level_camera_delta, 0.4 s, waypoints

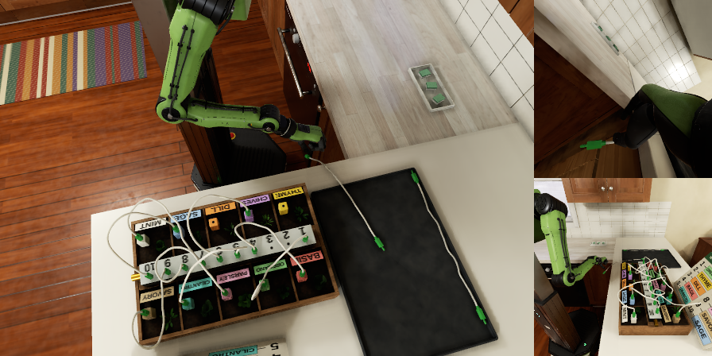R 141 1034 598, 29 93 -24, 96 -28 9, 16, tips 15 25 124, 15 69 125, 6 43 74, -10 40 66. Base. Camera 1934, -2 90 43, 100 2 0

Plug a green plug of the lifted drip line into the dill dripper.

R505511500498505533500t500500500i500500500m500500499r500500499 B500500500
